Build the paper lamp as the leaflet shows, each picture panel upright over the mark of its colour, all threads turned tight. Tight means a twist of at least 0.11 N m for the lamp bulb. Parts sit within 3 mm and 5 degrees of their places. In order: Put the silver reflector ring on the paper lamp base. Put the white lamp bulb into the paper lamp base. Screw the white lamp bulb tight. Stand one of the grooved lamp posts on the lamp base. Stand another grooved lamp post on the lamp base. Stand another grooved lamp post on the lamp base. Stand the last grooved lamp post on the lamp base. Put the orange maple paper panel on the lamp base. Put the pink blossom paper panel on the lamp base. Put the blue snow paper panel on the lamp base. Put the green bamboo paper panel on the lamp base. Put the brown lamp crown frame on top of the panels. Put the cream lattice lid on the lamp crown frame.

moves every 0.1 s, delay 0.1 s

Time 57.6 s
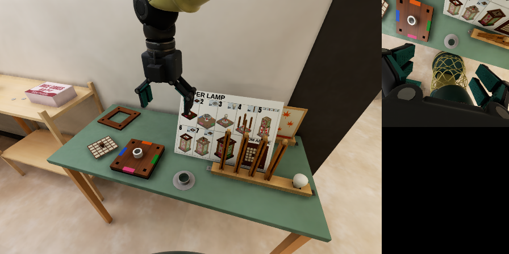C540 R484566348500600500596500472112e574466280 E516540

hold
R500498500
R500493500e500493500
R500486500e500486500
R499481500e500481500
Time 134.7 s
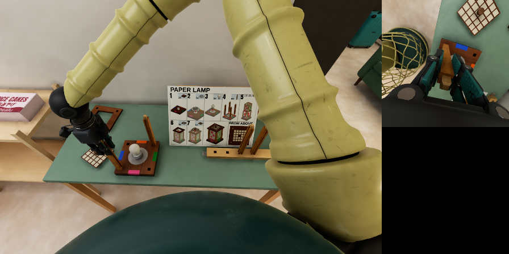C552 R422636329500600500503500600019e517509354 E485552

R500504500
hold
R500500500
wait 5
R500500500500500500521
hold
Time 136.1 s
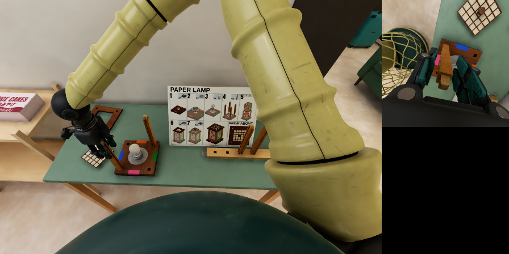C552 R422637330500600500503500600040e516509354 E485552

hold
R500487499
R501472500
R504460500e520482495
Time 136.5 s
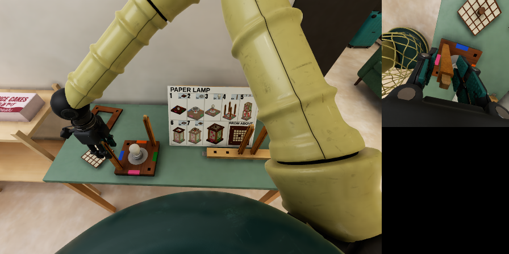C552 R422633329500600500503500600040e519506353 E485552

R509455501e526481495
R522459504e536480496
R536468506e546482498
R547480507e551488500
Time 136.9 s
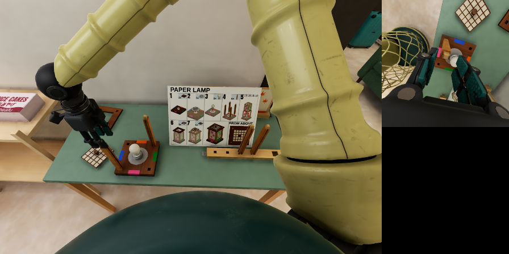C552 R429616331500600500503500600040e535497351 E485552

R551489508e552492500
R552496509e552495500
R553500508e552498499
R553501508e552500498
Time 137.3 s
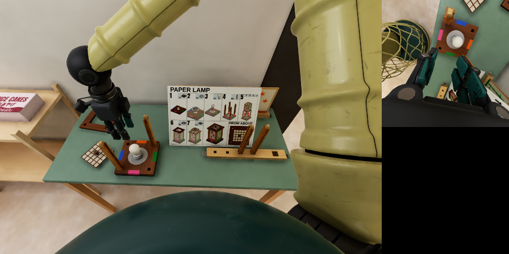C552 R450611334500600500503500600040e558495351 E485552

R553501508e553502496
R553501508e554503494
R553502508e555505492
R553502509e556507490
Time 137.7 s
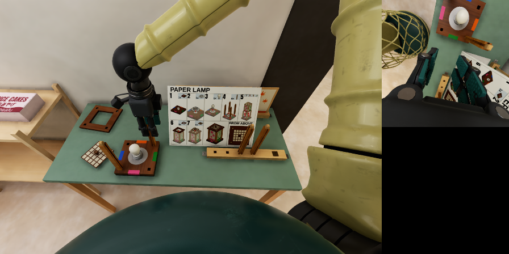C552 R473611338499600500503500600040e582496349 E485552

R552502508e557510488
R552501508e557512485
R553501508
R553502508
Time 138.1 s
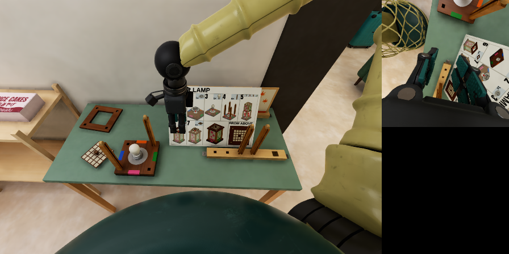C552 R496612342499600500503500600040e608501342 E485552

R552502508e559520477
R552501508e560526475
R553501509
R553502508
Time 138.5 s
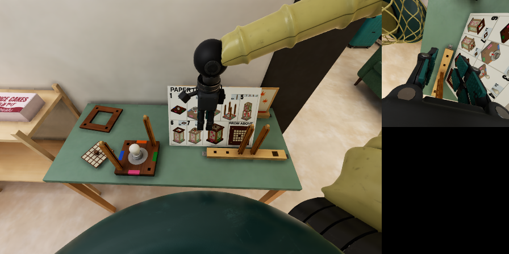C552 R519612346499600500503500600040e634512330 E485552

R552502508500499499500e555534465
R551502508e553540464
R552504509500500499500e549546463
R551507509e545550463
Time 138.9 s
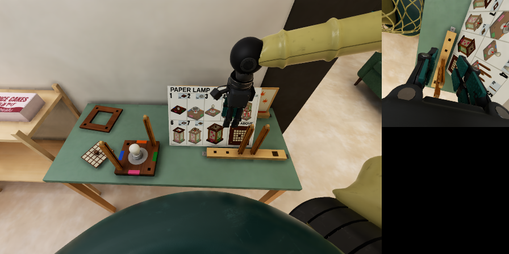C552 R542613349499600500502500600040e658530314 E485552

R547510508e538552466
R535514506
R522516504
R510510502
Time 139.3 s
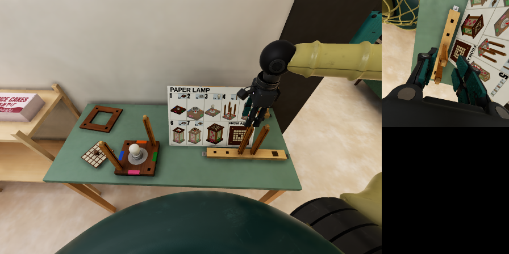C552 R560618353499600500503500600040e670549303 E485552

hold
hold
hold
hold
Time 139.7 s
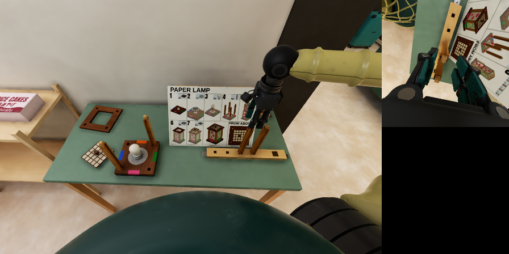C552 R562619353500600500503500600040e670550302 E485552

R500511499
R499523497
R499532497
R499536499
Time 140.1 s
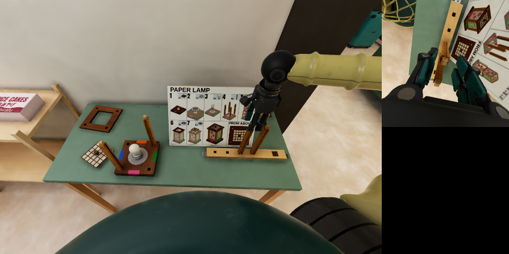C552 R561626352500600500503500600040e670551304 E485552

R500531500
R500523500
R500512499
hold
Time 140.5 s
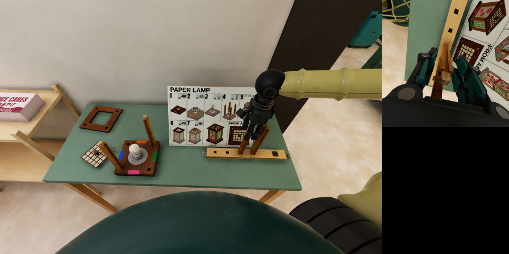C552 R562639352500600500503500600040e669551306 E485552

hold
hold
hold
hold
R499500500500500500460
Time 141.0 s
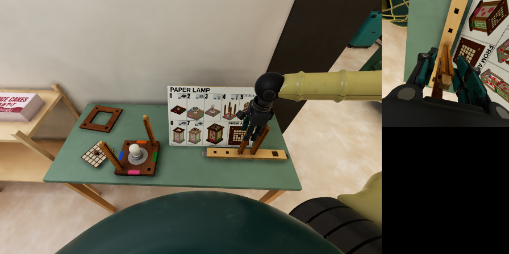C552 R562639352500600500503500600040e669551306 E485552

hold
hold
hold
hold
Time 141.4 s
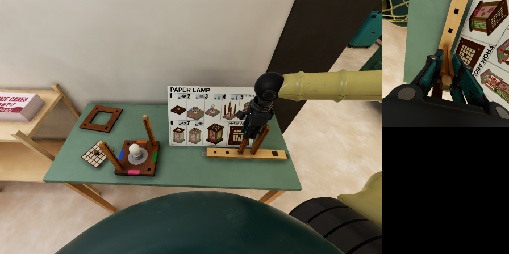C552 R562639352500600500503500600019e669551306 E485552

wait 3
R499486500500501500500
R497471499500503500500e503498494
R485462496500508500500e493481505
R472462494499514500500e480460518
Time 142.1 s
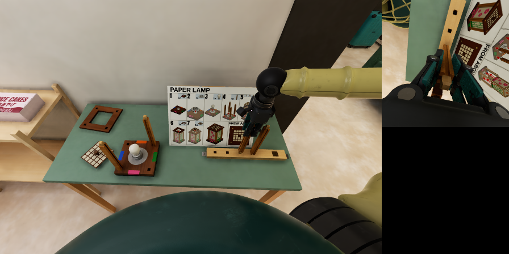C552 R560631352499600500507500600019e668548306 E485552

R459470492499517499500e468447530
R451482490500518500500
R450491489500518500500
R454497489500519501500
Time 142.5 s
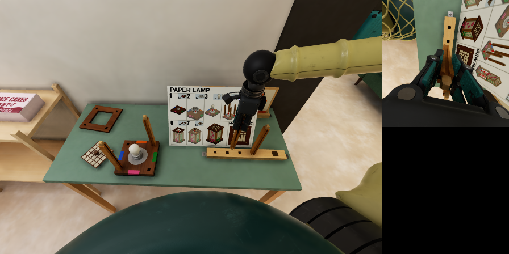C552 R543620348501600501531499595019e651525320 E485552

R456500490500519501500e454467532
R457501491500519501500e453473530
R457501491499519501500e452474528
R457501490499519501500e451475525
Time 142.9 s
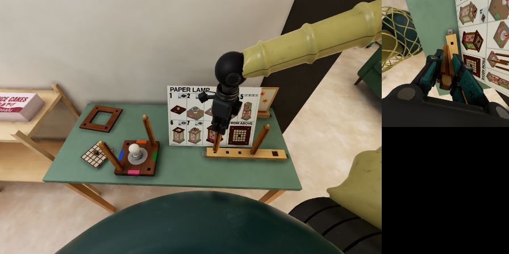C552 R524620344501600501557499582019e629510334 E485552

R458501491500519501500e450477522
R459502491500519501500e449480520
R459501491500519501500e449481517
R458501491500519501500e448483515
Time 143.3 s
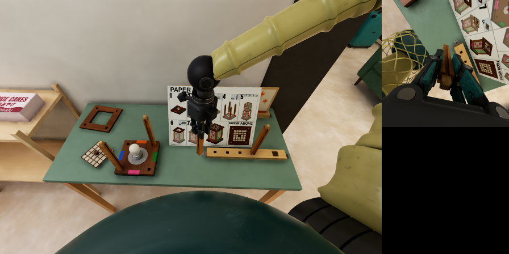C552 R506621340501600500578500563019e606501342 E485552

R457501491500519501500e447484513
R457502491500519501500e446485510
R456502491500519500500e445487508
R454502490500519500500e443488506
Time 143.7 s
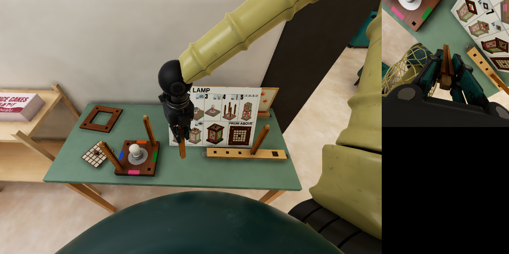C552 R488621336500600500592500538019e582494347 E485552

R451502489500519501500e441489503
R450504489500518501500e440491501
R450508489500517501500e438495500
R452512490501516501500e440499500
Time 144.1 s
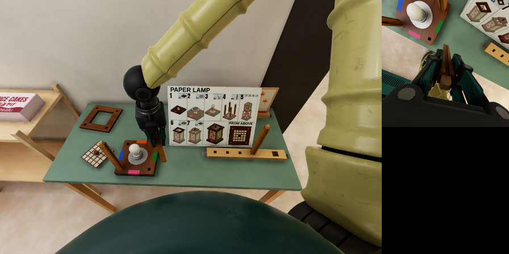C552 R467623331501600500599499512019e556490348 E485552

R466517493501511501500e454503501
R482519496500506501500
R494512498
R499504500500501501500
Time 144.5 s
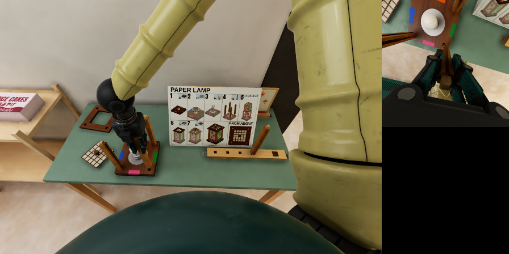C552 R455630328500600500600500497019e542491348 E485552

hold
hold
hold
R499502500
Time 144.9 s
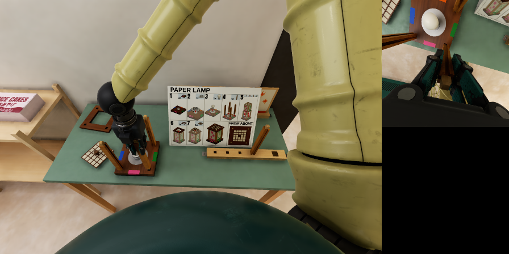C552 R454630328500600501600500497019e541491348 E485552

R499504500
R499506500
R499506501
R499505500
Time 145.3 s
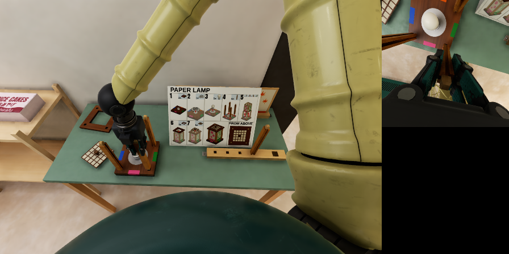C552 R454632328500600501600500497019e540492348 E485552

R500505500
R500505500
R500505499
R500506499
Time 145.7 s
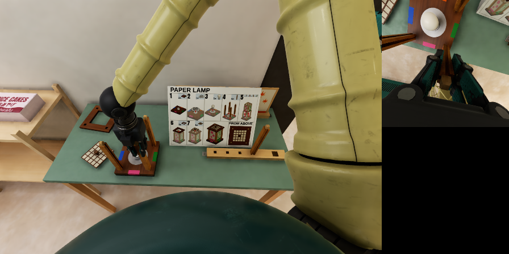C552 R454635329500600501600500497019e538493349 E485552

R500506500e498505503
R500505500
R500505500
hold
